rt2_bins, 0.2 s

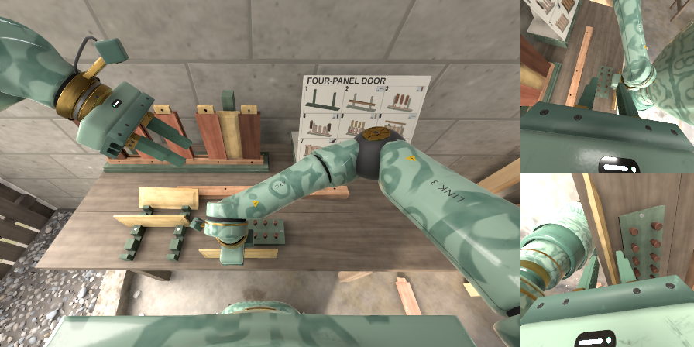R 285 60 84, 0 0 -100, 100 -1 0, 32. L 378 145 374, 0 -70 -71, -100 1 0, 34. Base. Head 0 51. Camera 144 0 602, 62 0 -78, 0 -100 0

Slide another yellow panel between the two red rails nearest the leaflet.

0 127 128 114 128 128 128 180 128 128 128 128 128 128 175 128 128 128 128 128
